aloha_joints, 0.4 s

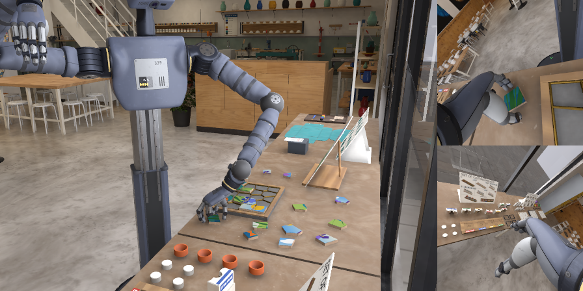R joints 109 69 -67 108 -94 98 -142, 479 -340 638, 0 0 -100, 100 0 0, 96, tips 15 -12 123, 21 106 124, 4 106 125, -13 107 122, -28 104 102. L joints 44 47 -98 89 -79 32 98, 330 161 15, 0 0 -100, 21 98 0, 64, tips 15 -8 124, 24 -86 125, 7 -86 125, -10 -40 66, -22 -39 60. Torso joints 912. Camera 1532 -256 696, -90 33 -29, 35 94 -1
[0.760, 0.815, -1.719, 1.553, -1.373, 0.560, 1.711, 0.66, 0.015, -0.008, 0.124, 0.024, -0.086, 0.125, 0.007, -0.086, 0.125, -0.010, -0.040, 0.066, -0.022, -0.039, 0.060, 1.911, 1.201, -1.169, 1.883, -1.639, 1.714, -2.487, 1.00, 0.015, -0.012, 0.123, 0.021, 0.106, 0.124, 0.004, 0.106, 0.125, -0.013, 0.107, 0.122, -0.028, 0.104, 0.102, 0.912]

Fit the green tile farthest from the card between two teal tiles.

[0.760, 0.816, -1.719, 1.554, -1.374, 0.560, 1.711, 0.34, 0.015, -0.024, 0.124, 0.024, -0.070, 0.125, 0.007, -0.069, 0.125, -0.010, -0.040, 0.066, -0.021, -0.039, 0.059, 1.911, 1.201, -1.169, 1.883, -1.639, 1.714, -2.486, 1.00, 0.015, -0.012, 0.123, 0.021, 0.106, 0.124, 0.004, 0.106, 0.125, -0.013, 0.107, 0.122, -0.028, 0.104, 0.102, 0.912]
